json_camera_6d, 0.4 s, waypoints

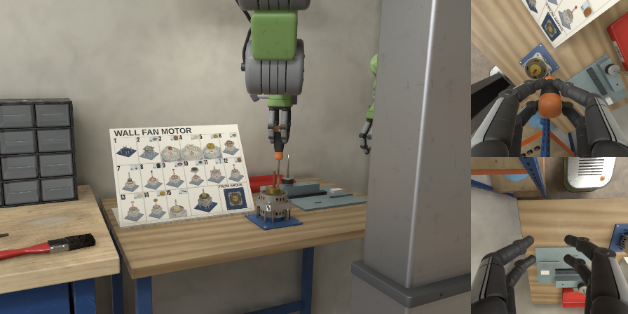R 446 -21 1298, -1 98 19, -91 7 -41, 48, tips 19 -32 146, 18 32 147, -18 32 147, -18 -32 147. L 131 -56 1261, -1 98 18, 26 -17 95, 8, tips 19 13 146, 18 -11 146, -18 -11 146, -18 12 146. Base. Camera 423, 1 -98 -19
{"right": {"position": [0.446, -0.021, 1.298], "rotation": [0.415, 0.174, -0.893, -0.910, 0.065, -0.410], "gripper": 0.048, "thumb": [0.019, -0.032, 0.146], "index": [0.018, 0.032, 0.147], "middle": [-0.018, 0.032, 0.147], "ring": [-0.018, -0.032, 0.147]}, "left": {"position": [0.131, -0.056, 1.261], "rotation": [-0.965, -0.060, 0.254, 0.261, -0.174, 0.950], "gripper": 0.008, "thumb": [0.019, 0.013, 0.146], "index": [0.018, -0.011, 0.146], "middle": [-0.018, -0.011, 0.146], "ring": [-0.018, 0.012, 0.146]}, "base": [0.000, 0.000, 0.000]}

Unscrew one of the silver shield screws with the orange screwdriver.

{"right": {"position": [0.446, -0.021, 1.299], "rotation": [0.415, 0.174, -0.893, -0.910, 0.065, -0.410], "gripper": 0.048, "thumb": [0.019, -0.032, 0.146], "index": [0.018, 0.032, 0.147], "middle": [-0.018, 0.031, 0.147], "ring": [-0.018, -0.032, 0.147]}, "left": {"position": [0.132, -0.056, 1.262], "rotation": [-0.447, -0.176, 0.877, 0.895, -0.073, 0.441], "gripper": 0.000, "thumb": [0.018, 0.002, 0.141], "index": [0.020, 0.007, 0.137], "middle": [-0.016, 0.006, 0.138], "ring": [-0.016, -0.009, 0.136]}, "base": [0.000, 0.000, 0.000]}
